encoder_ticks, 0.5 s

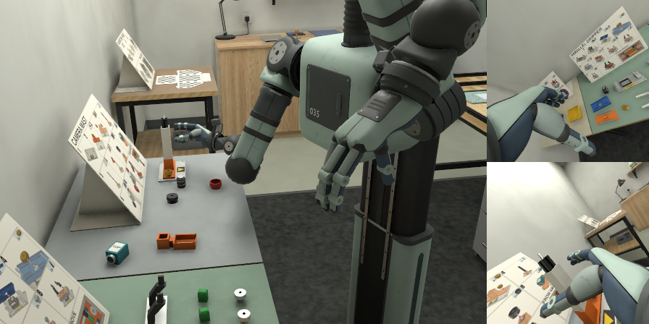R joints 32 -2 -50 102 71 16 -110, 244 -613 148, 93 -38 1, -38 -93 5, 81, tips 13 -10 103, 20 89 104, 5 89 106, -8 34 56. L joints 154 -11 -77 113 -72 -22 -13, 397 397 442, 0 0 -100, -100 0 0, 81, tips 13 10 103, 18 -89 104, 3 -89 105, -11 -90 102. Torso joints 821. Base. Camera 750 774 710, -43 -80 -42, -87 49 -3
2417,2024,1477,3208,2850,2235,801,81,13,-10,103,20,89,104,5,89,106,-8,34,56,3803,1928,1167,3338,1224,1801,1898,81,13,10,103,18,-89,104,3,-89,105,-11,-90,102,821,0,0,2048

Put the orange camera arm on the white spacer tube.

2651,2030,1467,3423,2776,2422,840,55,13,6,104,20,70,105,5,73,105,-8,34,56,3803,1928,1167,3337,1224,1801,1899,81,13,10,103,18,-89,104,3,-89,105,-11,-90,102,821,0,0,2048
